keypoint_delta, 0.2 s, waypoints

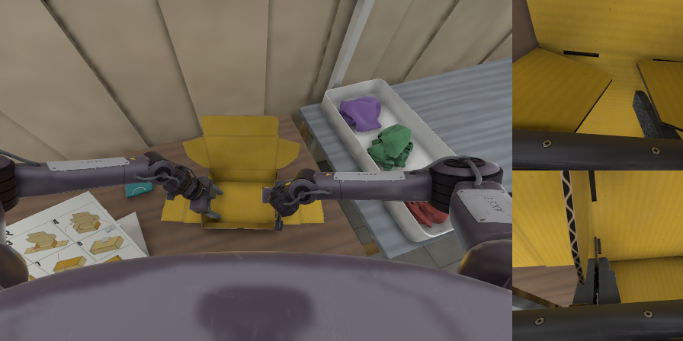R 75 705 320, 1 85 52, -100 0 1, 2. L -136 725 278, 43 90 0, 1 0 100, 80. Base. Head 0 60. Camera 1538, 0 87 50, 100 0 0

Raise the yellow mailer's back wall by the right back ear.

R500504502495502496504502496 L500514513505498495505497504 B500500500
